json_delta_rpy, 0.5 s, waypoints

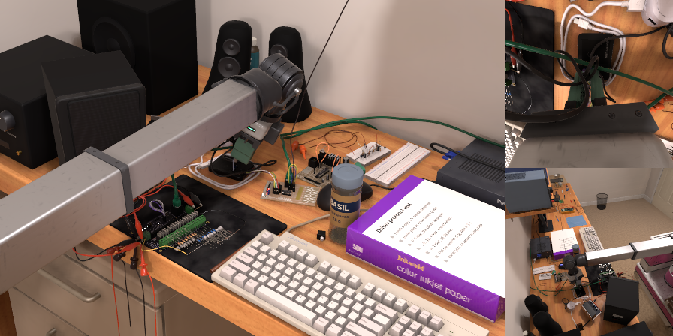R -26 -1092 803, 33 17 -93, 33 -94 -6, 10. Camera -924 -2 1661, 53 -66 -53, -78 -63 1

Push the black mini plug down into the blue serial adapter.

{"arm": {"position": {"x": -0.9, "y": -0.2, "z": -6.6}, "rotation": {"roll": 0.0, "pitch": -7.4, "yaw": 0.0}, "grip": 0.01}}
